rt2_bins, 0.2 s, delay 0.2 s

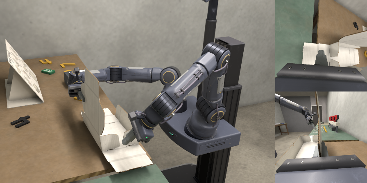R 603 -38 161, 1 100 -4, 100 -1 7, 3. L 539 337 148, 48 -37 -79, -5 -91 40, 0. Base. Camera 905 1285 844, -36 -83 -43, -92 39 2

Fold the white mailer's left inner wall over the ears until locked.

0 128 124 129 135 129 128 255 128 156 113 114 126 117 255 128 128 128
